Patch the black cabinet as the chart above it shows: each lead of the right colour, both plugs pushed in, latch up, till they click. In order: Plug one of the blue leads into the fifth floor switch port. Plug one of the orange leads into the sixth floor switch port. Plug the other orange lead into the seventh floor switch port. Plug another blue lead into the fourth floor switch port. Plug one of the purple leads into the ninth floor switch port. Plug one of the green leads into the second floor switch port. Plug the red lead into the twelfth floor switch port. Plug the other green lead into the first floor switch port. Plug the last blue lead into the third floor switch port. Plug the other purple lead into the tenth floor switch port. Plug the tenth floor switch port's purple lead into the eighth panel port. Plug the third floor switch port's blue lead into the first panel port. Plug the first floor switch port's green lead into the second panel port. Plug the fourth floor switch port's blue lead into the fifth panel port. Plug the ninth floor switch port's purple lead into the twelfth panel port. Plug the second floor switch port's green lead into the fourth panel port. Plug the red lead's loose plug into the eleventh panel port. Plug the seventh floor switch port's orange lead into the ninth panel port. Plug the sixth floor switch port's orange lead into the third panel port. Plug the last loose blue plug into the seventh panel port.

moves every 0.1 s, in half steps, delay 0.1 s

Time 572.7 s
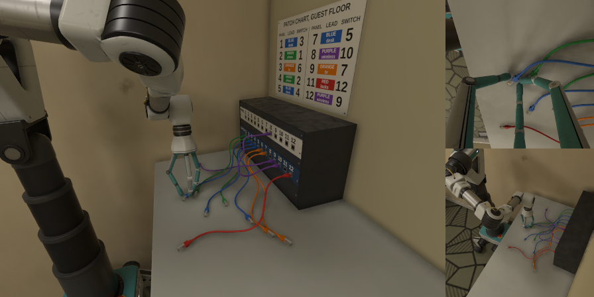C524 R464607402502598481598495483016t500471700i506503700m494503700e472491337

R498504500
hold
hold
R498502502500500500500t500504500i496498500m504498500
hold
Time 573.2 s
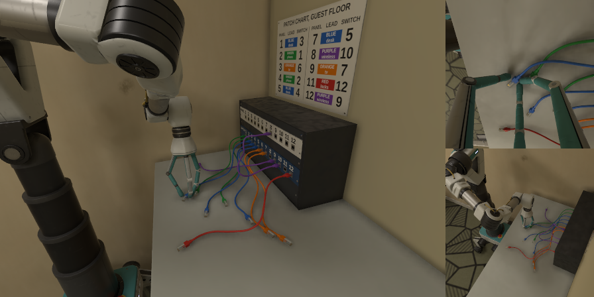C524 R464608402502598482598495483015t500472699i506503700m494503700e472492336

Rt500504500
R498502500t500504500
Rt500504500
Rt500504500
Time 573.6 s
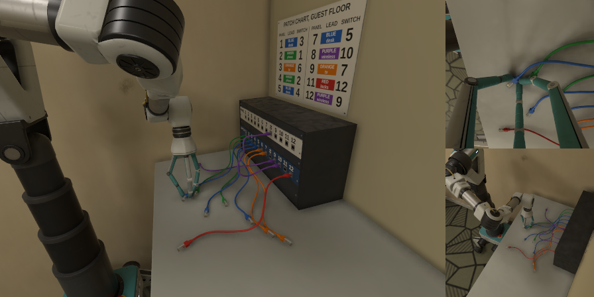C524 R464608402502598482598495483011t500476699i504502700m494502701e472492336

Rt500502499i494497497m508497497
Rt500507498i487493494m514493494
Rt500513496i481489491m520489490
Rt500513496i481490491m520490490
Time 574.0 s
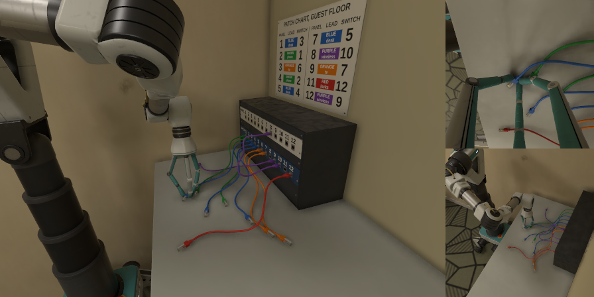C524 R464608402502598482598495483008t500478699i504502699m495501700e472492336

Ri481490491
hold
Rt500494500i502502500m499503500
hold
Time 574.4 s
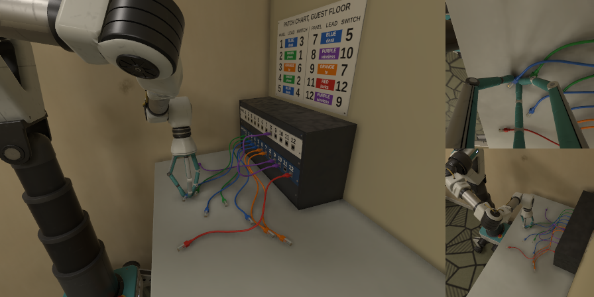C524 R464608402502598482598495483008t500478698i504501699m495500700e472492336

Rt500494500m499503500
Rt500494501i501502501
Ri502503502
Rt500497501i502504502
Rt500500502
Rt500503502i502504502
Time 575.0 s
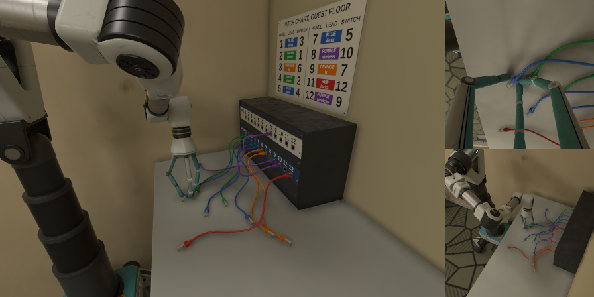C524 R464608402502598482598495483015t500472698i505503699m493503700e472492336

Rt500505501i503503502
hold
hold
Rt500497498i500496498
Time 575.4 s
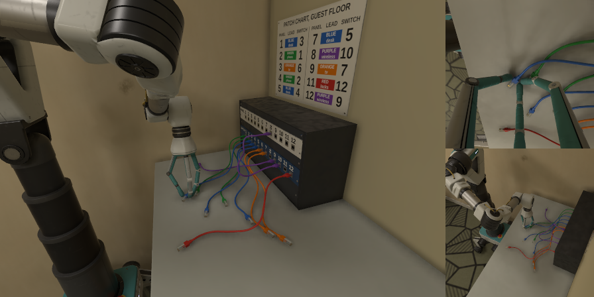C524 R464608402502598482598495483014t500476700i506505700m494504700e472492335

Ri501495498
Ri501494498
R496496501
R496478499i501501501
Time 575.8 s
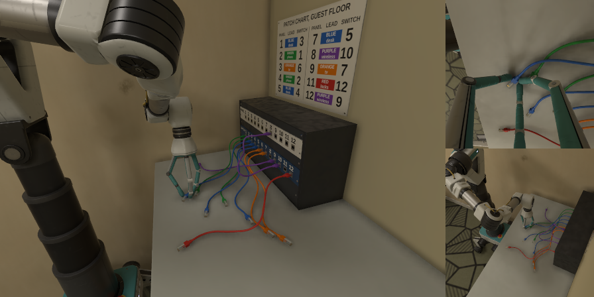C524 R464608402502598482598495483014t500474698i506500698m494504700e472492336

R496456497t500500501i500504502
R496438485i499504501e505456474
R493432475t500499501
R492436469
